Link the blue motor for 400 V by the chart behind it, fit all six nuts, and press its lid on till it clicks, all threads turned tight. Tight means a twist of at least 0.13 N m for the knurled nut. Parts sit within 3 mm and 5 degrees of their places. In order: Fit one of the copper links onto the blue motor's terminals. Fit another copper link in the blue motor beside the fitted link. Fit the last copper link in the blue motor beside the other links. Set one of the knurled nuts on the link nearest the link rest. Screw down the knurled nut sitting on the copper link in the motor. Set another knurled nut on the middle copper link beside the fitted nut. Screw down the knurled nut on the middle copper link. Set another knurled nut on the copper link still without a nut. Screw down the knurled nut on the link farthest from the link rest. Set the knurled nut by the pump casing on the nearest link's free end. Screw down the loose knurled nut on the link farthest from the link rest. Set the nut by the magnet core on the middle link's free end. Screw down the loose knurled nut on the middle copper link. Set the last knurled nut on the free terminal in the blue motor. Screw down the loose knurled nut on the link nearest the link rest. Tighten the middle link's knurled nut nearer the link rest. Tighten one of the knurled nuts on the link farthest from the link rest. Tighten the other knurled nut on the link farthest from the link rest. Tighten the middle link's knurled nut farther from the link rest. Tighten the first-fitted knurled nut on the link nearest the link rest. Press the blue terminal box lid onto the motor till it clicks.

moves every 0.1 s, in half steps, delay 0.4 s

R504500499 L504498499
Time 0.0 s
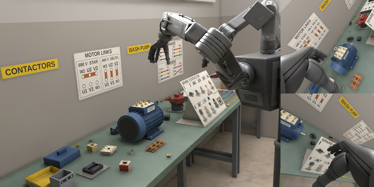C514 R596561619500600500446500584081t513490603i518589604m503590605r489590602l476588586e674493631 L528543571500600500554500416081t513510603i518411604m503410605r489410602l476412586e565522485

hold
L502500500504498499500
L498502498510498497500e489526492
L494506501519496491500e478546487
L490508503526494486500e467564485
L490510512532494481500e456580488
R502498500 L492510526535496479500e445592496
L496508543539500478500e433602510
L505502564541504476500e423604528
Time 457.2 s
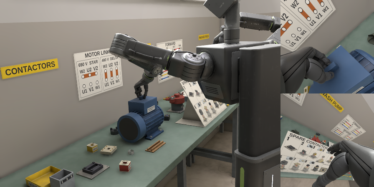C514 R617544654500600500451500587081t513490603i518589604m503590605r489590602l476588586e702519623 L503598625500600501582500443010t512473604i520451605m505451605r492464547l482465543e485522553

hold
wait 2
L500496498
hold
hold
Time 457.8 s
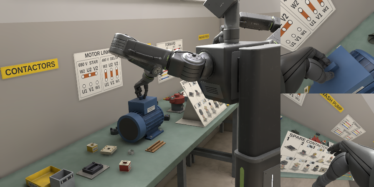C514 R617544653500600500451500587081t513490603i518589604m503590605r489590602l476588586e702519623 L503598625500600501582501443010t513473604i520450605m505451605r492464547l482465543e485522553

hold
L499502496t501489497i499503499m500504498
L499504496t500497500i500501500m500501500
L499504494t500501500i500499500m500499500
Lt500502500i500499500m500499500
Lt500502500i500498500m500498500
L499500496t500503500i500497500m500497500
L499482496498500500500t499508500i500493500m500491500r500501501l500500501
L500456498t499516500i500488500m500485500r500502505l501502503
L500416498t499511500m500489500r500501504l500501503
L501388492t500505500r500502504l501502503e513438466
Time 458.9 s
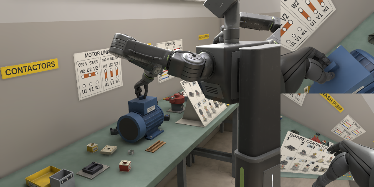C514 R617544653500600500451500587081t513490603i518589604m503590605r489590602l476588586e702519623 L503598625500600501582501443014t513474604i520448605m506448605r492464547l482465543e484522553

L502374473m500499500r500501504l500501504e518424447
L503378451e522418430
L506404418r500499503e512438407
L507434396r500500502l500500501e500468393
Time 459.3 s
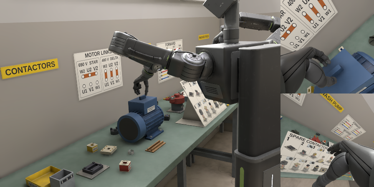C514 R617544654500600500450500587081t513490603i518589604m503590605r489590602l476588586e702519623 L503585625500600500582500443039t512486604i520436605m506435605r492466551l482467546e485517550

L506464394498500498500e491496398
L505486408e488512417
L503496441
hold
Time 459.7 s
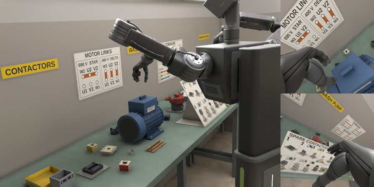C514 R618544653500600500450500587081t513490603i518589604m503590605r489590602l476588586e702519622 L504569612499600501582501443038t512486605i520436605m506435605r492466555l482467549e487507536

hold
hold
hold
hold
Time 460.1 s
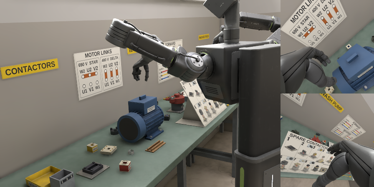C514 R617544653500600500451500587081t513490603i518589604m503590605r489590602l476588586e702519623 L504568603500600500582500442038t512486605i520436605m506435605r492467555l482467549e486508525

hold
hold
hold
hold
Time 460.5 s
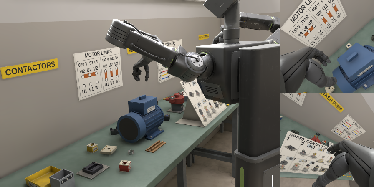C514 R617544653500600500451500587081t513490603i518589604m503590605r489590602l476588586e702519623 L504568603500600499582500443038t512486605i520436605m506435605r492467555l482467549e486508525

hold
hold
hold
hold
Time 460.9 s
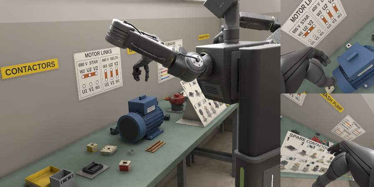C514 R617544653500600500451500587081t513490603i518589604m503590605r489590602l476588586e702519623 L504568603500600499582500443038t512486605i520436605m506435605r492467555l482467549e486508525

hold
hold
hold
hold
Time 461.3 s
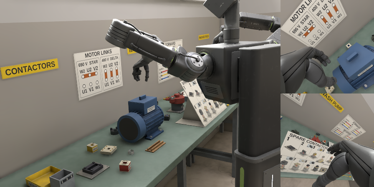C514 R617544653500600500451500587081t513490603i518589604m503590605r489590602l476588586e702519623 L504568603500600499582500443038t512486605i520436605m506435605r492467555l482467549e486508525

done
